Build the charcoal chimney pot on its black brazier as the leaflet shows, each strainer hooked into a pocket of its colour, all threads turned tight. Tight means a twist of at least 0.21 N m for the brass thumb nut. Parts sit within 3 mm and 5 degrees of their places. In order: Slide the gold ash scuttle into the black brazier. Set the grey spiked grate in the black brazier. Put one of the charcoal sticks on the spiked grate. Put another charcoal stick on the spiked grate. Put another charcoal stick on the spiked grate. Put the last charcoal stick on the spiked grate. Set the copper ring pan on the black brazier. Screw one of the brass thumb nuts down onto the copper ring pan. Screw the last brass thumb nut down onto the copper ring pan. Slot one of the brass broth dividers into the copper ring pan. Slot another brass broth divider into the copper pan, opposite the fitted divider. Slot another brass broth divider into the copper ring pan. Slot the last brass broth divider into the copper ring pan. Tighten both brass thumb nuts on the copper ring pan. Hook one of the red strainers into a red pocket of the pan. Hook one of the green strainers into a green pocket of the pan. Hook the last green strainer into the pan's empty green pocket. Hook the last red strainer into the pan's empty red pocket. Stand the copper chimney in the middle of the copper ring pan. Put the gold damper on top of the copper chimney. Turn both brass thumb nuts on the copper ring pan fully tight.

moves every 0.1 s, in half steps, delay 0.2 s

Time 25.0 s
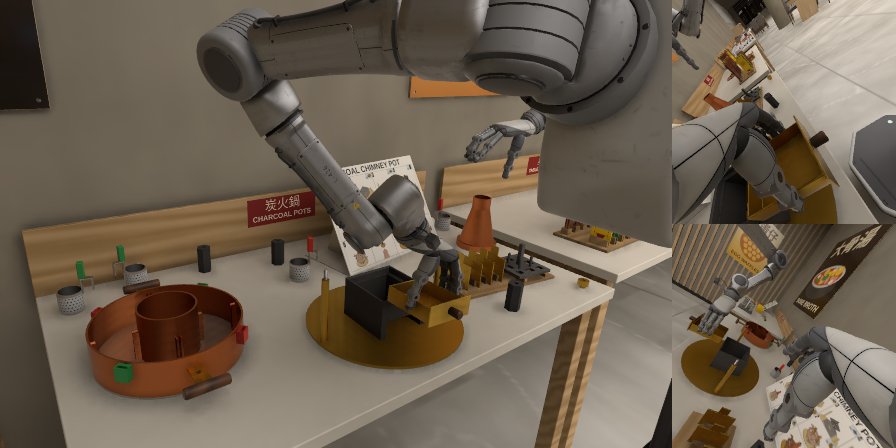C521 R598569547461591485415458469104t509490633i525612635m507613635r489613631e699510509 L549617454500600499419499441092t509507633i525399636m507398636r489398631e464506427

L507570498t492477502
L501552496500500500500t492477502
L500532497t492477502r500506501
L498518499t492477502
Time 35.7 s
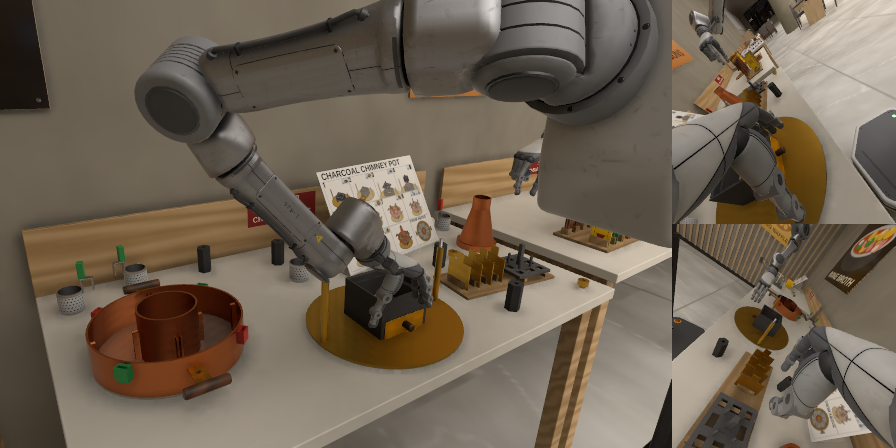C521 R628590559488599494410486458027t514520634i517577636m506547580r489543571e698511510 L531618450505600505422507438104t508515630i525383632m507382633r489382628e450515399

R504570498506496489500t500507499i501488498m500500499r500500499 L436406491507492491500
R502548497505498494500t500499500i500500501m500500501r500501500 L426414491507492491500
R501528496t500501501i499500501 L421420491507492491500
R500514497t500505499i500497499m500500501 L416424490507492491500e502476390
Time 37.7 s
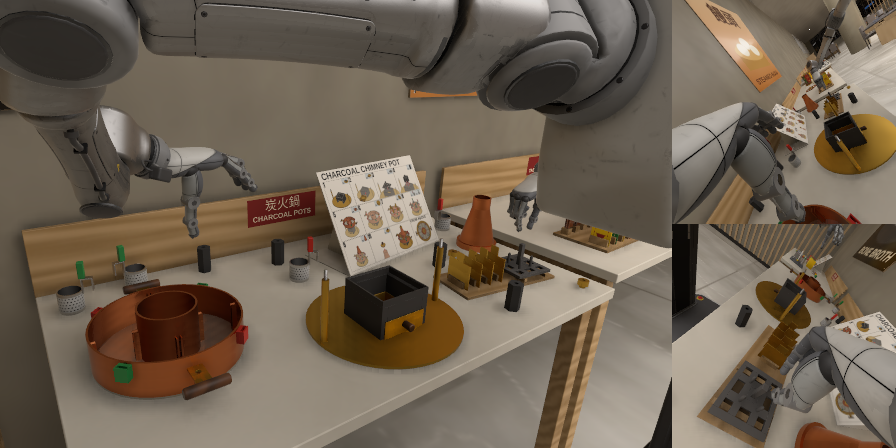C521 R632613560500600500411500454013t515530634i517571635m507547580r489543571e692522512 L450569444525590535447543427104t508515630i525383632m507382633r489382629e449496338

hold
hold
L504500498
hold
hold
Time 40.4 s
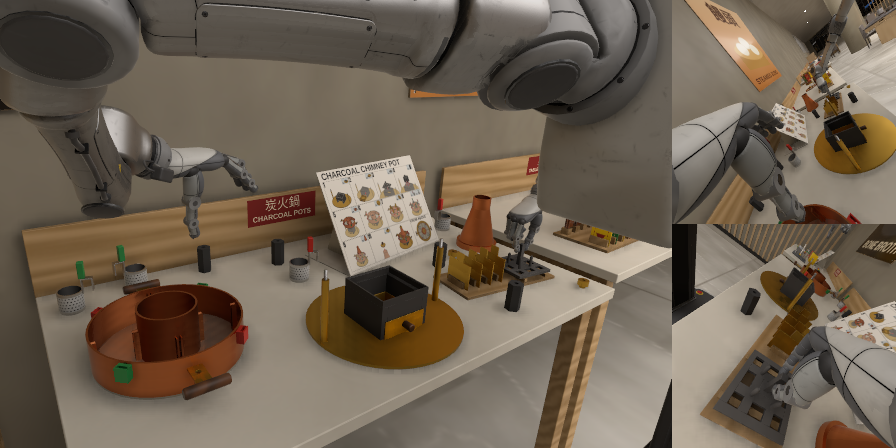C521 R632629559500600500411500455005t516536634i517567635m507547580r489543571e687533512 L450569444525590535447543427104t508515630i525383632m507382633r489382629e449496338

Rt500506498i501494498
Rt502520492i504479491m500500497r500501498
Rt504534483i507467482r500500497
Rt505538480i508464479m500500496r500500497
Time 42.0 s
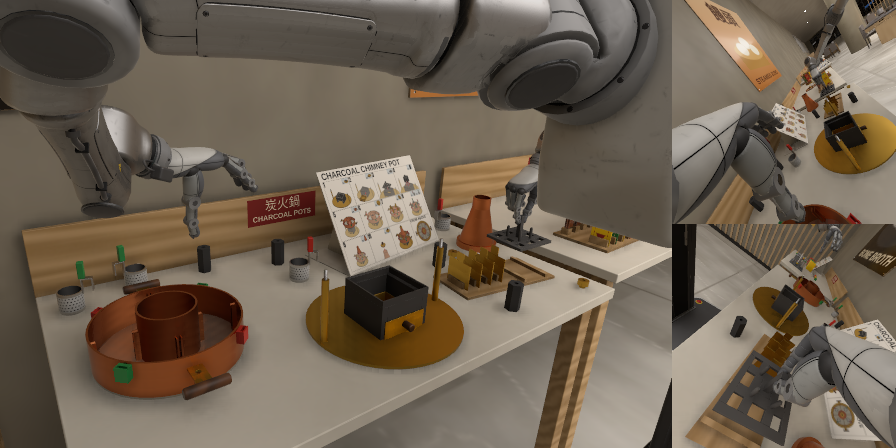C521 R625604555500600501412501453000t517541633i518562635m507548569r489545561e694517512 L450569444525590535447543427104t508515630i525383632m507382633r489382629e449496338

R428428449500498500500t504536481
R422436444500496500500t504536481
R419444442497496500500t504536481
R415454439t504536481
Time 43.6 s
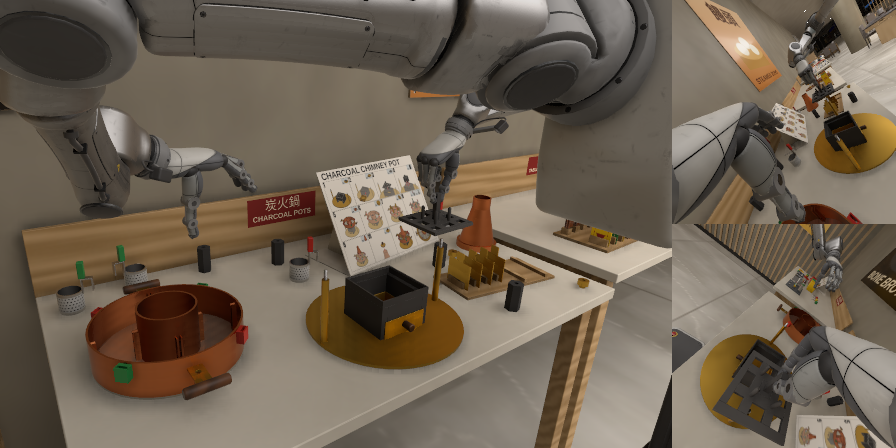C521 R553579506501600500416500446000t517541634i518562635m507549568r489547560e658510529 L450569444525590535447543427104t508515630i525383632m507382633r489382629e449496338

R426542445t505536481
R437554454500498503500t505536481
R450562463502498501500t505536481
R465564473502498501500t505536481
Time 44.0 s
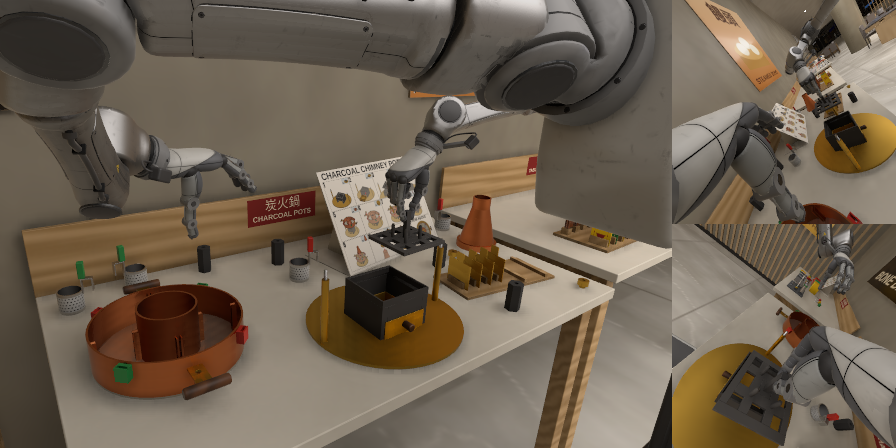C521 R536587494501600500417500444000t517541634i518562635m507549568r489547560e638516531 L450569444525590535447543427104t508515630i525383632m507382633r489382629e449496338

R481560482t505536481
R492548491t505536481
R498534496t505536481
R502520497t505536481
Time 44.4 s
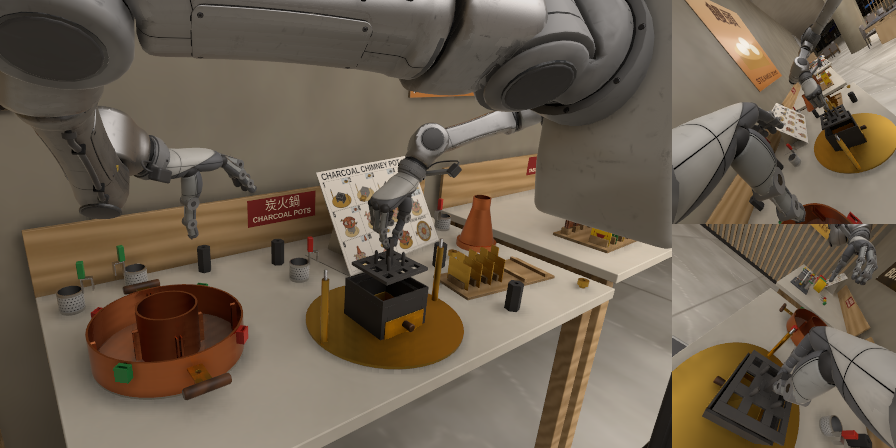C521 R528601489501600500418501443000t517541634i518562635m507549568r489547560e626525528 L450569444525590535447543427104t508515630i525383632m507382633r489382629e449496338

R504510498t505536481
R503502500t505536481
Rt505536481
Rt505536481
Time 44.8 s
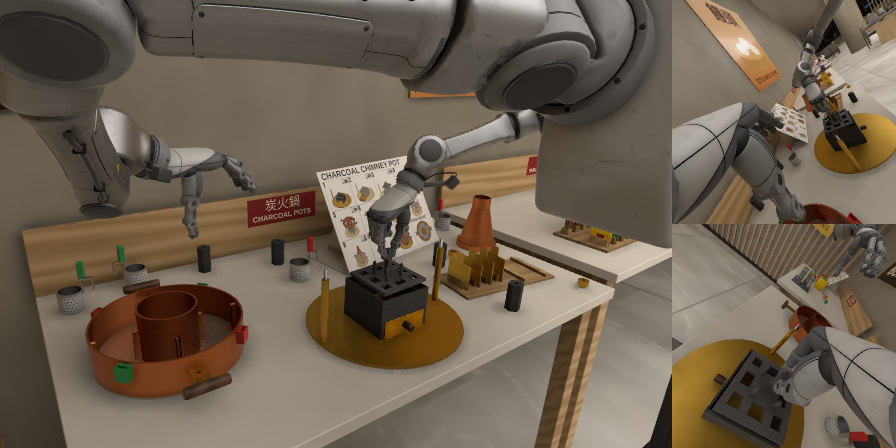C521 R528606488500600500418500443000t517541634i518562635m507549568r489547560e625529527 L450569444525590535447543427104t508515630i525383632m507382633r489382629e449496338

Rt505536481
Rt505536481
Rt505536481
Rt505536481
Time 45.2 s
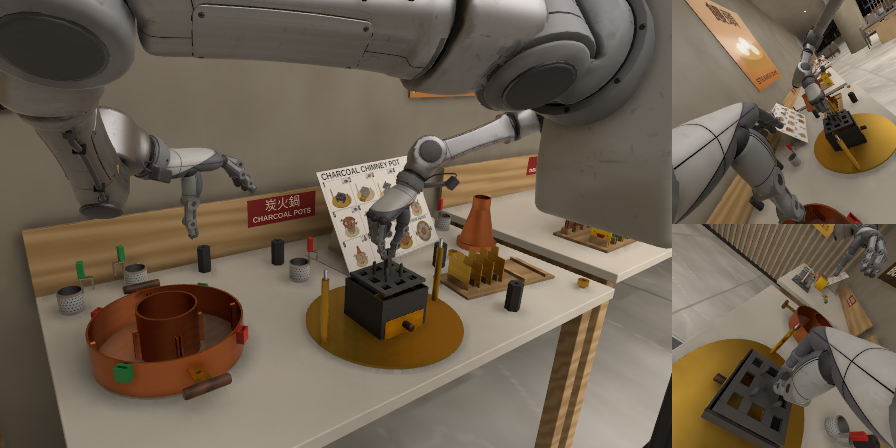C521 R528606489500600500418500443000t517541634i518562635m507549568r489547560e625530527 L450569444525590535447543427104t508515630i525383632m507382633r489382629e449496338

R506496499t505536481
Rt505536481
Rt505536481
Rt505536481
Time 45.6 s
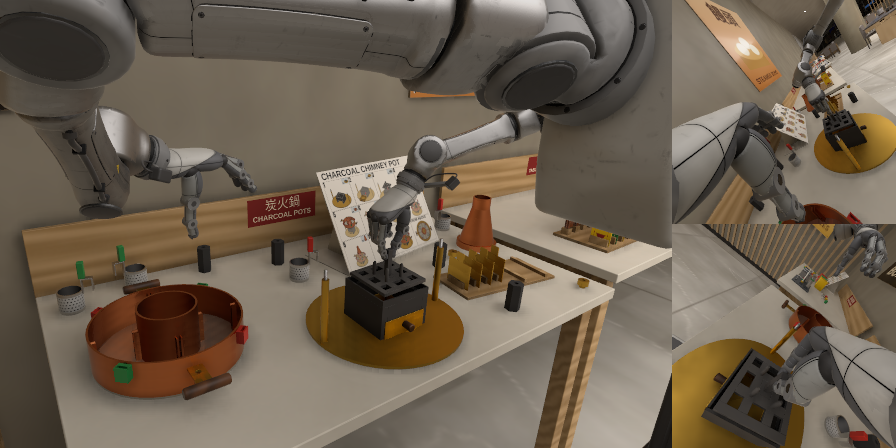C521 R528606489500600500418500443000t517541634i518562635m507549568r489547560e626530527 L450569444525590535447543427104t508515630i525383632m507382633r489382629e449496338

Rt505536481
Rt505536481
R502498497498500503500t505536481
R502502497495500506500t505536481
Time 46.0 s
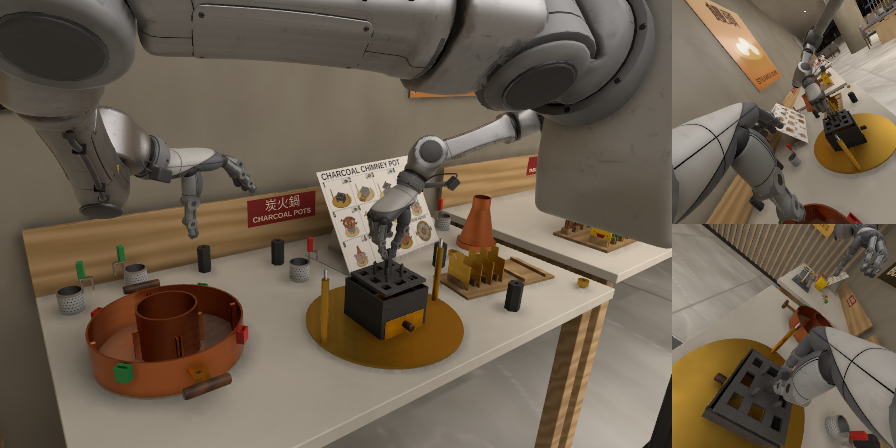C521 R528606489500600500418500443000t517541634i518562635m507549568r489547560e626530527 L450569444525590535447543427104t508515630i525383632m507382633r489382629e449496338

R504506498495502506500t505535481
R504506498t505535481
R502506497t505535481
R501508498t505535482
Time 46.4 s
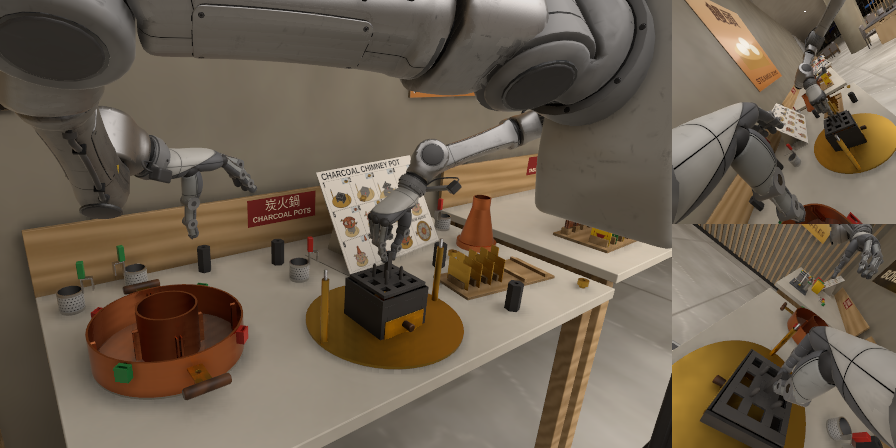C521 R528608488497600498418496444000t517541634i518562635m507549568r489547560e628533526 L450569444525590535447543427104t508515630i525383632m507382633r489382629e449496338

R503508500t505535482i508463478
R503506500t505535482
R503506500t505535482
R504504498t505535482
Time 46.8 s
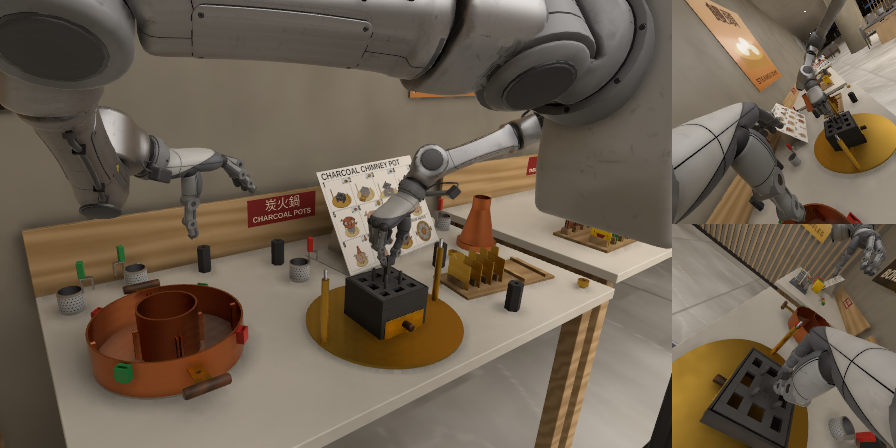C521 R528610488497600497417496444000t517541633i517562635m507549568r489547560e628535525 L450569444525590535447543427104t508515630i525383632m507382633r489382629e449496338

R504502498t505535482
Rt505535482
R503496500t505535482
Rt505535482
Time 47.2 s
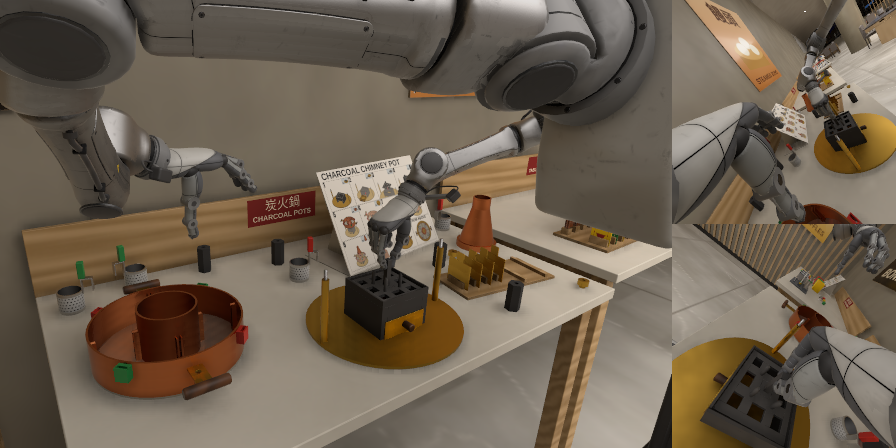C521 R528612488497600497418496444000t517541633i517562635m507549568r489547560e628536525 L450569444525590535447543427104t508515630i525383632m507382633r489382629e449496338

R503498500t504527488i506471486
Rt501510497i502490497
Rt500499500i500501500
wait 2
Rt500500499i500500499
Rt500498500i500502500
Rt499492500i499507500m500499503r500498503
Rt498488500i499511500m500499504r500497507
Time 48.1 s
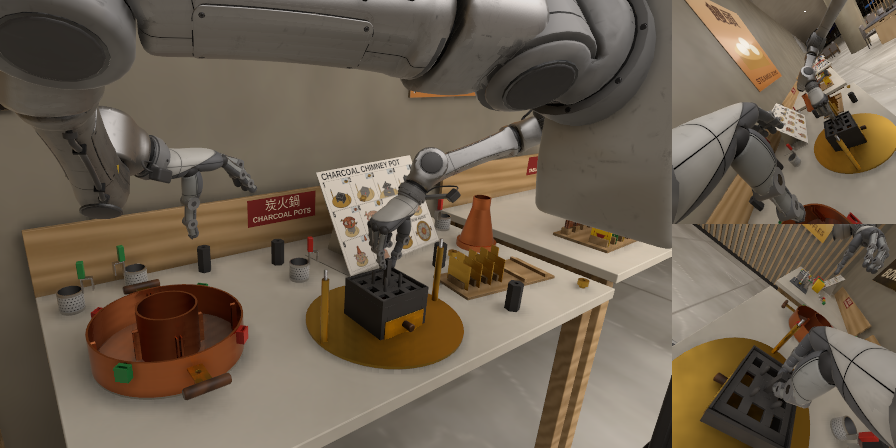C521 R528612488497600497417496444003t517538634i517564635m507549568r489547560e628536525 L450569444525590535447543427104t508515630i525383632m507382633r489382629e449496338

Rt498488500i499512500m500498508r500497507
Rt498489500i500511500m500499504r500498507
Rt499492500i500507500
Rm500500505r500500503
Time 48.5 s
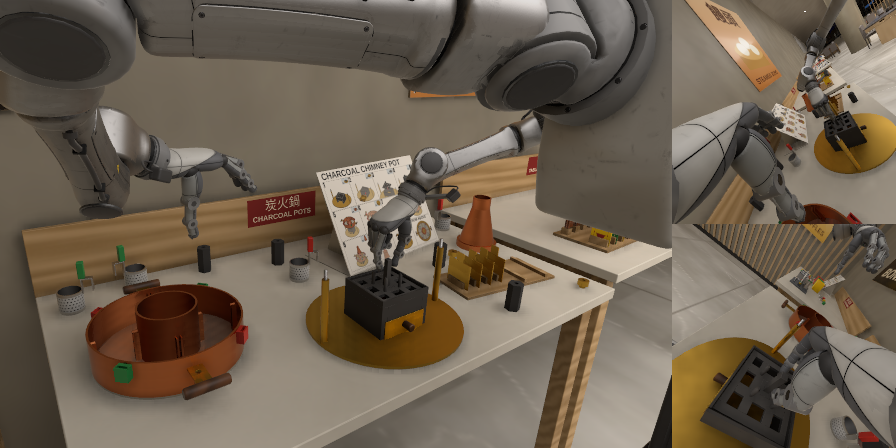C521 R528612488497600498417496444018t515528634i516575635m507548572r489544566e628536525 L450569444525590535447543427104t508515630i525383632m507382633r489382629e449496338

hold
Rm500500505r500500501
Rr500500501
R503494500
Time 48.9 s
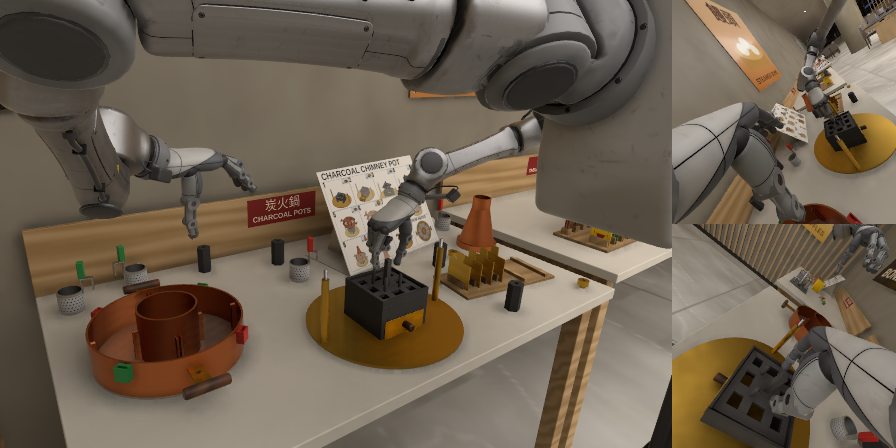C521 R528612488497600498417496444028t514520634i516582635m507547578r489543570e628536525 L450569444525590535447543427104t508515630i525383632m507382633r489382629e449496338

R504476498
R507454501
R526438505500502500500
R551434509501504498500
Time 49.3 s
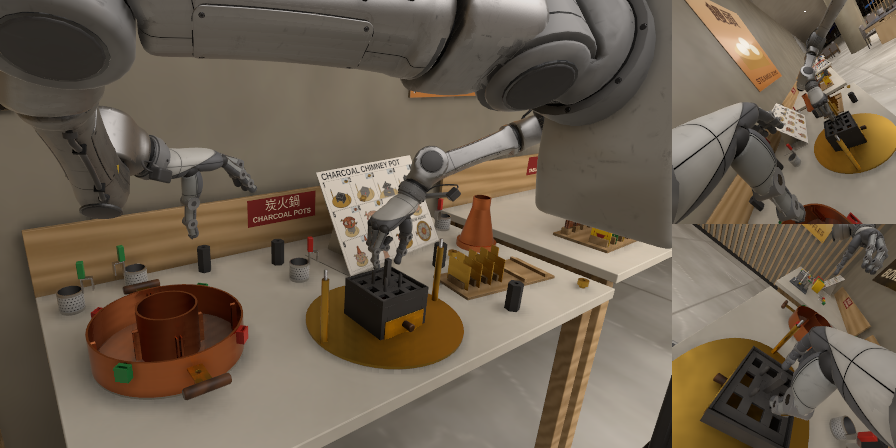C521 R528610488497600497417496444029t514520634i516582635m507547580r489543571e628535525 L450569444525590535447543427104t508515630i525383632m507382633r489382629e449496338

R579448516501508498500e569444518
R598468521500508500500
R607486522498508499500
R610496522500508497500
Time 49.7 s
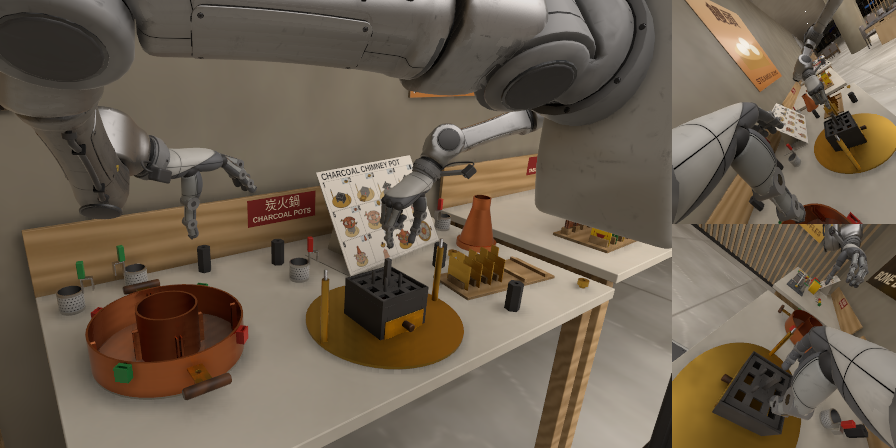C521 R538598490497600499416497446029t514520634i516582635m507547580r489543571e638524529 L450569444525590535447543427104t508515630i525383632m507382633r489382629e449496338

R608500524500508497500 L503498500
R608500524500508497500
R607500522501508498500
R607500522501508498500
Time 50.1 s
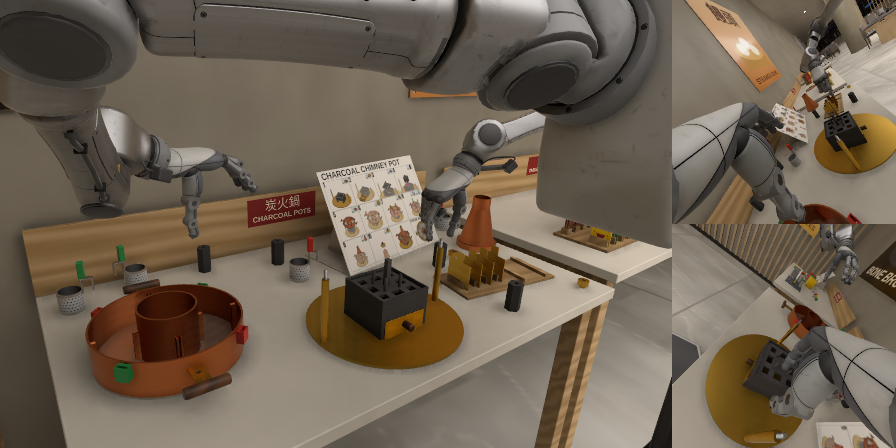C521 R560596495498600499412497452029t514520634i516582635m507547580r489543571e660518528 L450569444525590535447543427104t508515630i525383632m507382633r489382629e449496338

R610504522500508497500
R607510522500510497500
R604520523500510497500
R600532522500508500500
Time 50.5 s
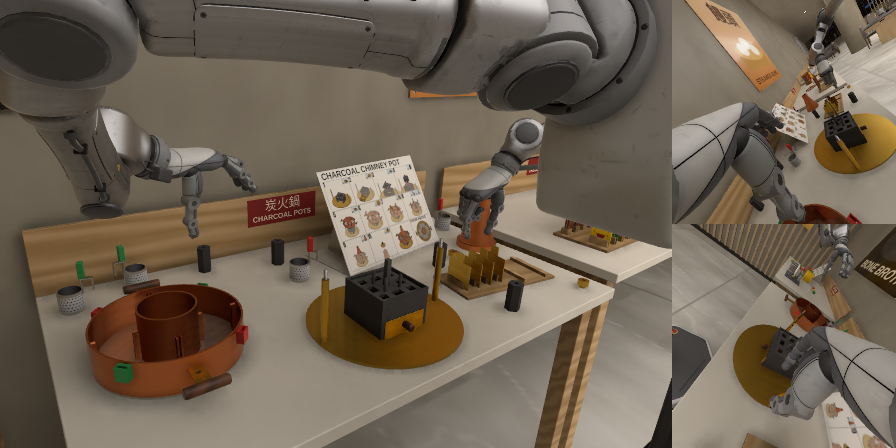C521 R582596500498600500410499457029t514520634i516582635m507547580r489543571e682511520 L450569444525590535447543427104t508515630i525383632m507382633r489382629e449496338

R589552519500508500500
R573568517501508498500
R547570508501506498500
R523560503501504498500
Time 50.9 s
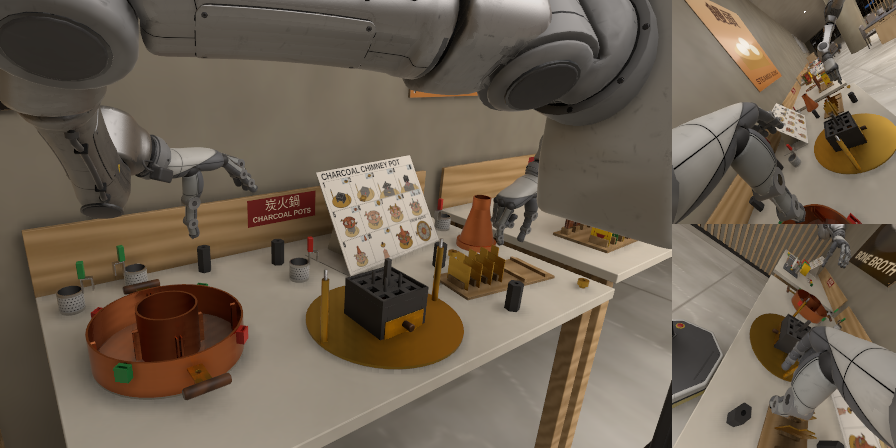C521 R601602505499600500407499462029t514520634i516582635m507547580r489543571e698509510 L450569444525590535447543427104t508515630i525383632m507382633r489382629e449496338

R507542501
R501524498
R500512497
hold
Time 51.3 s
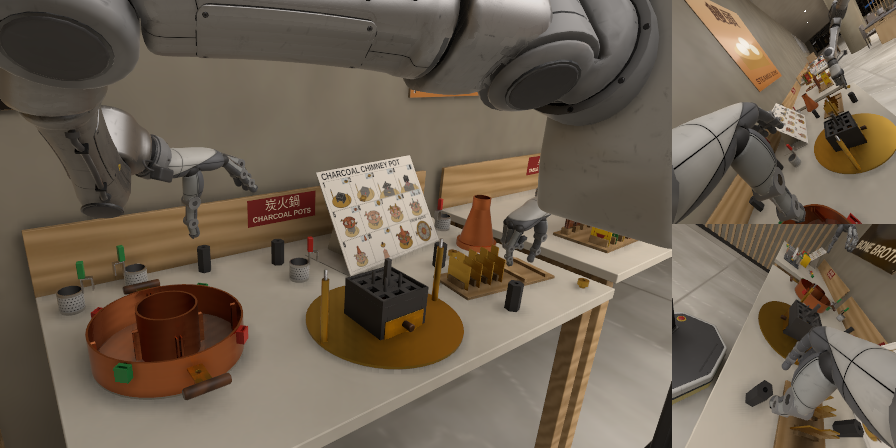C521 R610616507500600500406500466029t514520634i516582635m507547580r489543571e700516507 L450569444525590535447543427104t508515630i525383632m507382633r489382629e449496338

hold
hold
hold
R501500498
hold
